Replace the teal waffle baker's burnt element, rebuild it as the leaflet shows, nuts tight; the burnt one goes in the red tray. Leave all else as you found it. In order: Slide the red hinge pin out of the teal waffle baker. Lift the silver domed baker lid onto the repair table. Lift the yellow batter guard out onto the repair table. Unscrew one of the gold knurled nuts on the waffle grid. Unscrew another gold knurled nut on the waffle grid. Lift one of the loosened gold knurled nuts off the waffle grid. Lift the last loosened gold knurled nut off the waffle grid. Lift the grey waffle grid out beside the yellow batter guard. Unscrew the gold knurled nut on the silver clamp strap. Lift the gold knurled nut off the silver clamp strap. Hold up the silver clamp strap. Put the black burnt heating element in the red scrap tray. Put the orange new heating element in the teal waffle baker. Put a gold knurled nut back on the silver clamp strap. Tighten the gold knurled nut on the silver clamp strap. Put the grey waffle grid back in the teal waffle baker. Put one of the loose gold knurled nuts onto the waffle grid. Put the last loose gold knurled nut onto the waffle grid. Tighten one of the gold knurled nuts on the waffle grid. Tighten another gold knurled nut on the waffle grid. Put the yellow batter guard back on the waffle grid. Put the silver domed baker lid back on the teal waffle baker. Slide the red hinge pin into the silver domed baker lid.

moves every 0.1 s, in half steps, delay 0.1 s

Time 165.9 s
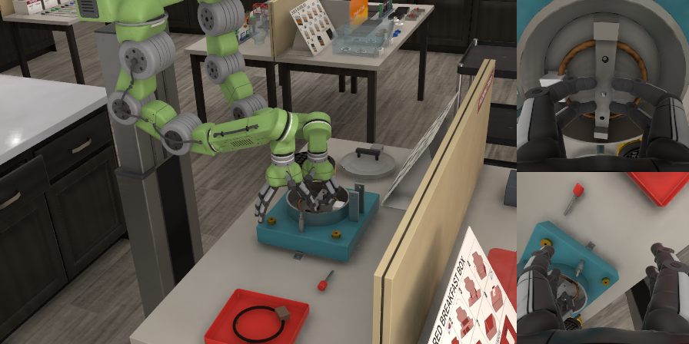C528 R509720604500600500403500475126t519426647i518574647m482574647r482426647e441673637 L535747656499600501410499543017t518518630i518485630m482484630r482517630e485692713

hold
Li500506497m500507496
hold
hold
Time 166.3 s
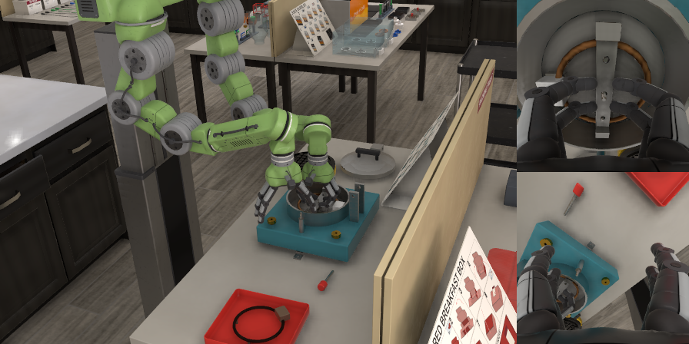C528 R509720604500600500403500475126t519426647i518574647m482574647r482426647e441673637 L535749656499600500410499543017t518518630i518486629m482485629r482517631e485692714

Rt499505500i500495500m500494500r500506500 L498504501500498500500t500498500i500503499m500503499r500495498
R501500502t499511500i500489500m500489500r500511500 L496504502500496500500t500500501i500501500m500501500r500499500
R507504505t500511500i500489500m500488500r500512500 L497504504t500501500i500499500m500499500r500501500
R517510507t500509500i500490500m500489500r500511500 Lt500502500i500498500m500498500r500502500
R538520513t500506500i500490500m500489500r500511500 Lt500503500i500497500m500498500r500503500
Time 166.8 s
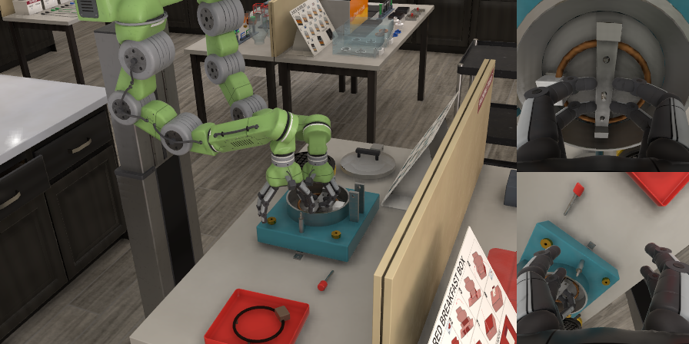C528 R509721605500600500403500475112t518436647i518564647m482563647r482436647e441673636 L535749656500600500409500542017t518519630i518485629m482484630r482518631e485692714

R555532520t500506500i500489500m500489500r500511500 L498500501t500503500i500496500m500497500r500504500
R568540524t500506500i500490500m500489500r500511500 L498490501m500497500
R576544527t500507500i500490500m500489500r500511500 L499474503
R580546530t500507500i500489500m500489500r500511500 L499454503i500497501m500497500
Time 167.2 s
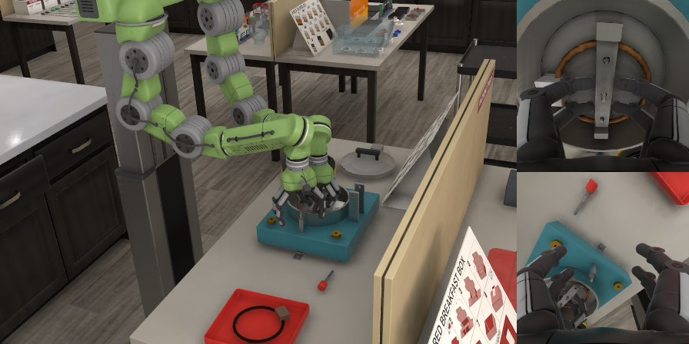C528 R520727608499600500403499475092t518444647i518552647m482551647r482449647e449675635 L535748656499600500409499542024t518522630i518482629m482481630r482521631e485692714

R580546530t500508500i500489500m500488500r500512500 L499438503m500498501
R572542529t500508500i500489500m500488500r500512500 L504432512m500498501
R563536524t500509500i500488500m500488500r500512500 L510436524
R545526518t500509500i500488500m500488500r500512500 L521452547t500500501i500499501
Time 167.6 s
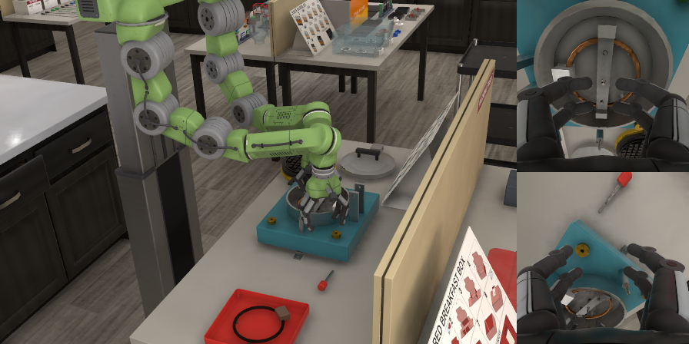C528 R537737613498600500403498475070t518454647i518540647m482537647r482463647e463676634 L535737657500600500409500542027t518522630i518479630m482479630r482522631e485690714

R528516511t500509500i500487500m500488500r500512500 L532466569502502499500
R510506506t500512500i500487500m500494500r500507500 L538474586
R502500504t500513500i500494500m500494500r500506500 L542476593
Rt500513500i500495500m500496500r500504500 L544478597503502501500
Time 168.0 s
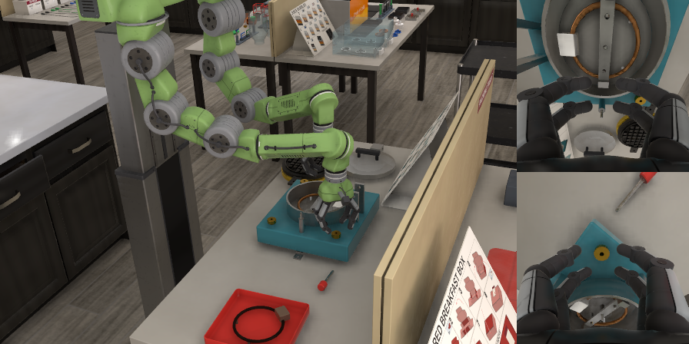C528 R544741616499600500403499475044t518465647i518525647m482524647r482476647e469675634 L542729670500600499409500542028t518522631i518478631m482478630r482522631e485688718

Rt500503499i500494499m500494499r500506499 L545478594
Rt500509497i500483495m500484495r500516495 L546478593502502499500
Rt500503499i500497499m500497499r500503499 L546478593
Rt500511497i500490496m500490496r500510496 L542480589502502499500e515476517
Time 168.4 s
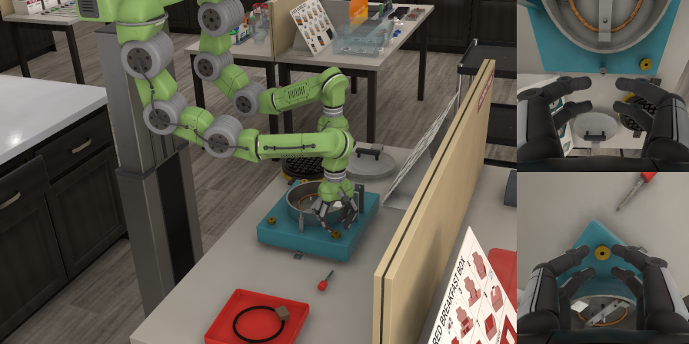C528 R544741616500600500403500475024t518476646i518516646m482517646r482483646e469676634 L551724689500600499410500544028t518522631i518478631m482478630r482522631e486685724

Rt500500501i500508502m500508502r500492502 L535482579
Rm500507502r500493502 L524486557
L515490535
L506494517
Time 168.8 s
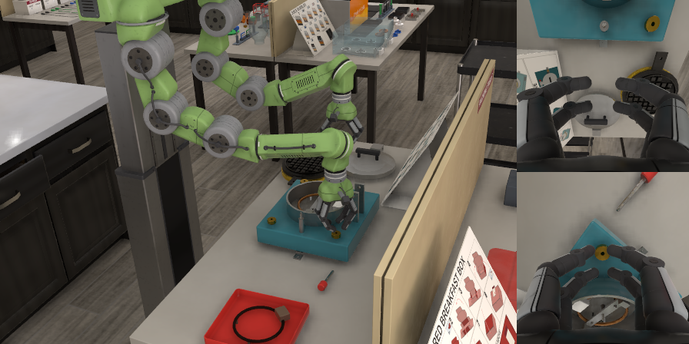C528 R544741616500600500403500475018t518481646i518516646m482516645r482484645e469676634 L559721705500600499410500544028t518522631i518478631m482478630r482522631e488681727

hold
Ri500501500
hold
hold
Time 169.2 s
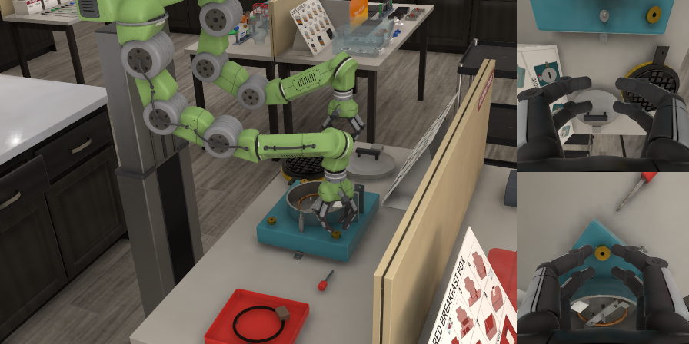C528 R544741616500600500403500475023t518480646i518519646m482520646r482480646e469676634 L560720707500600500410500544028t518522631i518478631m482478630r482522631e489681727

hold
R497498499 L497498499
hold
hold
R497500499 L497500499
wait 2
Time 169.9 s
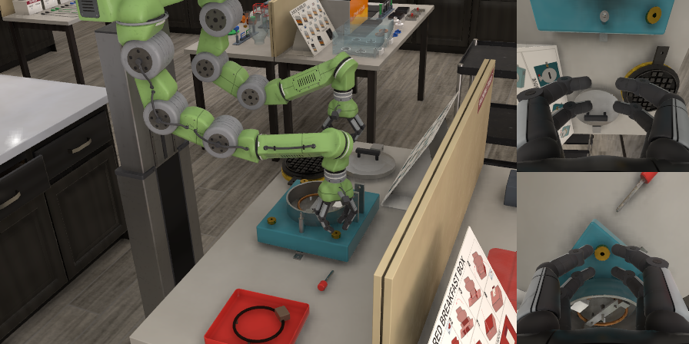C528 R544741616500600500403500475024t518480646i518520646m482520646r482480646e469676634 L560720707500600500410500544028t518522631i518478631m482478630r482522631e489681727

Lt500501502i500498502m500498502r500502502
Lt500512510i500487510m500487510r500513510
Lt500529516i500468517m500468517r500531517
Lt500541513i500460514m500460514r500540514
Lt500534506i500465506m500465506r500535506
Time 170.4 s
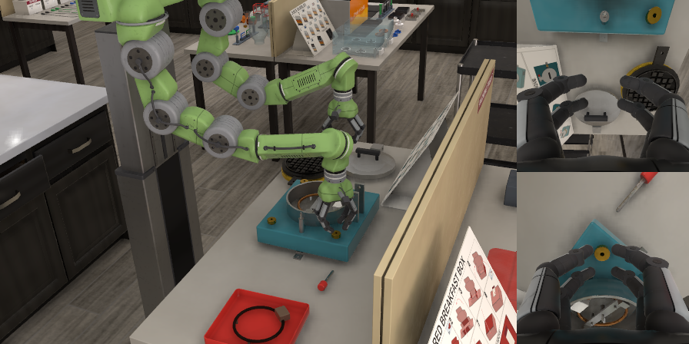C528 R544741616500600500403500475024t518480646i518520646m482520646r482480646e469676634 L560720707500600500410500544053t518535641i518465641m482465641r482535641e489681727

Lt500524499i500476499m500476499r500524499
hold
Lt500506499i500494499m500494499
hold
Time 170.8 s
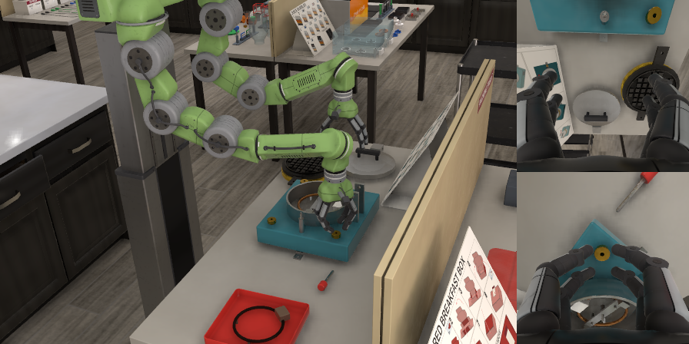C528 R544741616500600500403500475024t518480646i518520646m482520646r482480646e469676634 L560720707500600500410500544126t518572646i518428647m482428647r482572647e489681727

hold
R496506502t500502499i500497499m500497499r500503499
R496516502t500507498i500490497m500490497r500510497
R498524501t500502499i500496499m500496499r500504499
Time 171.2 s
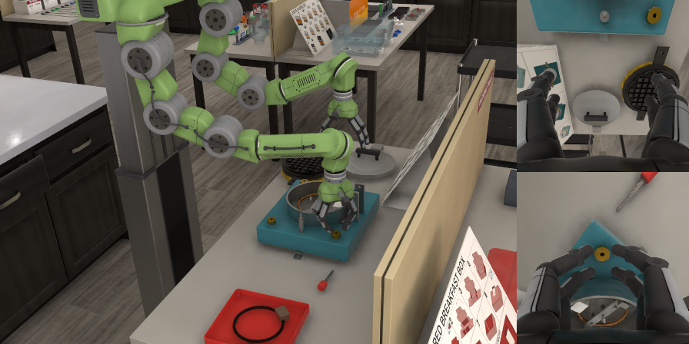C528 R544742616500600500403500475023t518480646i518519646m482519646r482481646e469676634 L560720707500600500410500544126t518574646i518426647m482426646r482574646e489681727

R498526501t500507498i500490497m500490497r500510497
R498524501499500498500t500497502i500505502m500505502r500495502
R496520502i500506502m500506502r500494502
R498510501t500495502
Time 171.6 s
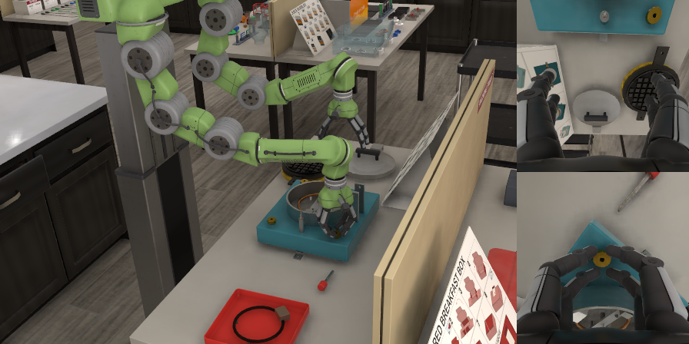C528 R544747616500600500403500475009t518486645i518511644m482511644r482489644e469677634 L560720707500600500410500544126t518574646i518426647m482426646r482574646e489681727

hold
hold
hold
R497498499500498500500t500503500i500498500m500498500r500502500
Rt500505500i500495500m500496500r500504500
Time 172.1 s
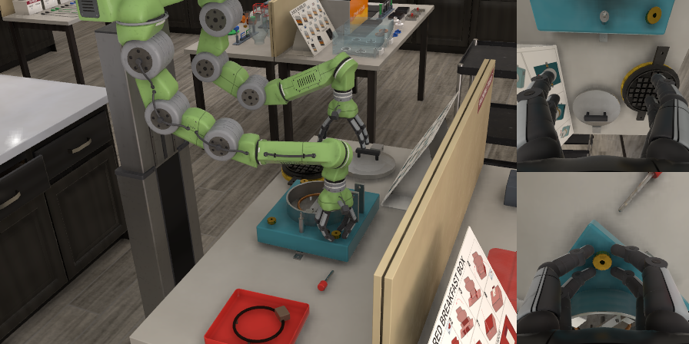C528 R544749616500600500403500475022t518481647i518519646m482519646r482481646e469678634 L560720707500600500410500544126t518574646i518426647m482426646r482574646e489681727

Rt500505500m500495500
R498498501500502500500t500505500i500495500m500495500r500504500
Rt500505500i500495500m500495500r500504500
Rt500505500i500495500m500495500r500504500
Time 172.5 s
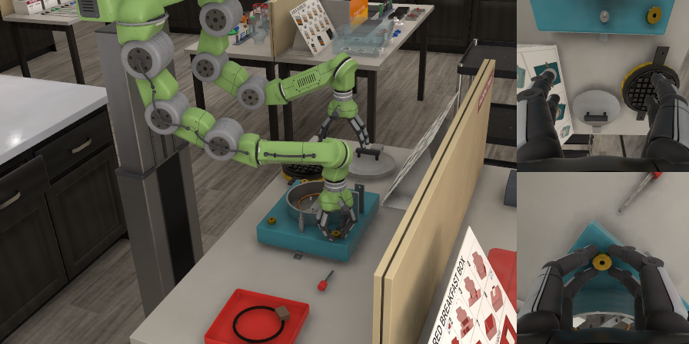C528 R544749616500600500403500474012t518487647i518514646m482514646r482485646e469678634 L560720707500600500410500544126t518574646i518426647m482426646r482574646e489681727

Rt500505500i500495500m500495500r500505500
Rt500505500i500495500m500495500r500505500
Rt500505500i500495500m500495500r500505500
R497498499i500498500m500495500r500505500
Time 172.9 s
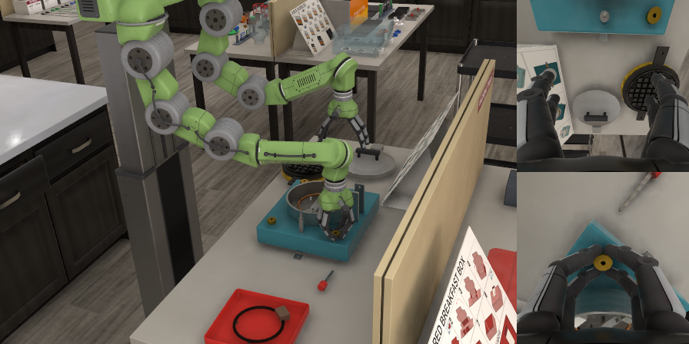C528 R544749616500600500403500475002t518492647i518509647m482510647r482489646e469678634 L560720707500600500410500544126t518574646i518426647m482426646r482574646e489681727

R497488499t500504498i500495498m500495498r500504498
R496476502500498500500t500509495i500486493m500487493r500513494
R496462509500488500500t500514492i500478488m500480488r500520489
R493452517500476500500t500517491i500476487m500478487r500522488
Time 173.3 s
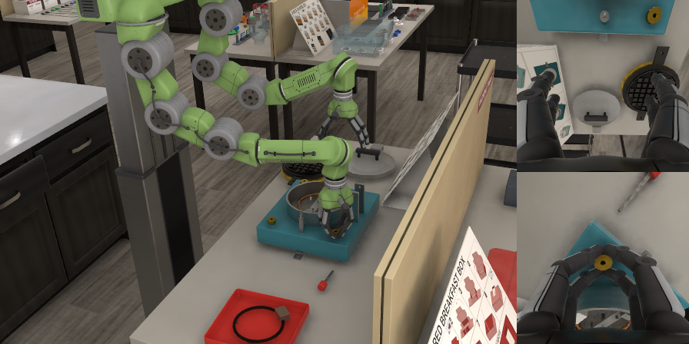C528 R544746616500600500403500474000t519495647i518507647m482506646r482493646e469677634 L560720707500600500410500544126t518574646i518426647m482426646r482574646e489681727

R490448534500456500500e489478514
R487450549500436500500m500480489
R484458562500418500500
R482468567500408500500
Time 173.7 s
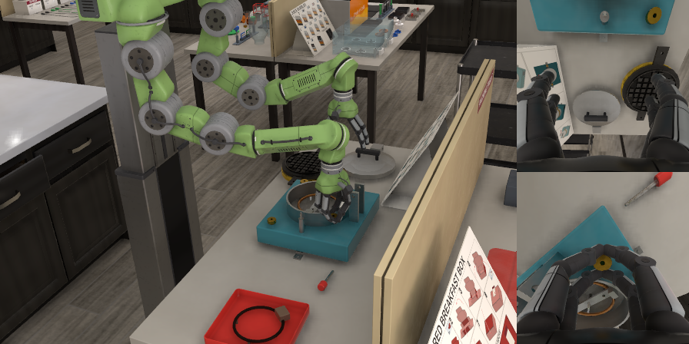C528 R543737621501600499412500453000t519496646i518506646m482502644r482496645e466674637 L560720707500600500410500544126t518574646i518426647m482426646r482574646e489681727

R480482572501404502500
R480494572501402502500
R482500572501402502500
R481502570501404502500
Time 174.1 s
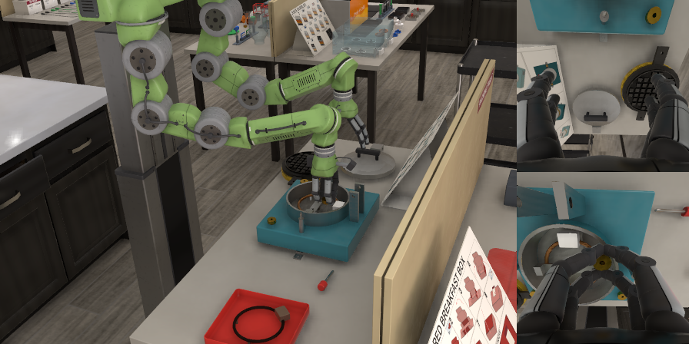C528 R539732637501600500469500405000t519496646i518506646m482502644r482495645e461672642 L560720707500600500410500544126t518574646i518426647m482426646r482574646e489681727

R481502565500410500500
R483504560502420499500
R487508545502438499500
R490516530501456502500
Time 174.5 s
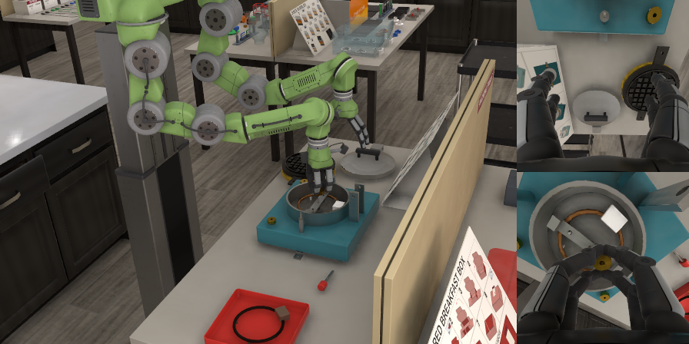C528 R535733651501600500533500406000t519496646i518506646m482501644r482495645e458671647 L560720707500600500410500544126t518574646i518426647m482426646r482574646e489681727

R495522516500476500500
R498522505
R498514501502498499500
hold
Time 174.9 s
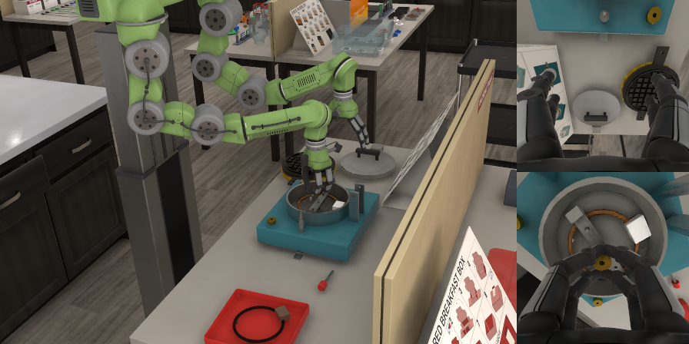C528 R534736656500600500552500415000t519496646i518506646m482501644r482495645e457672648 L560720707500600500410500544126t518574646i518426647m482426646r482574646e489681727

hold
R496498500
hold
R497502499m500483491
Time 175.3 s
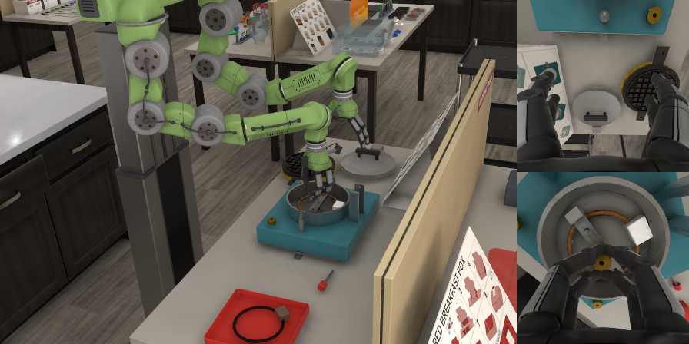C528 R534738656500600500552500415000t519496646i518506646m482501644r482495645e457673648 L560720707500600500410500544126t518574646i518426647m482426646r482574646e489681727

R499506498498500501500
R499510498
R499512498
R497514499
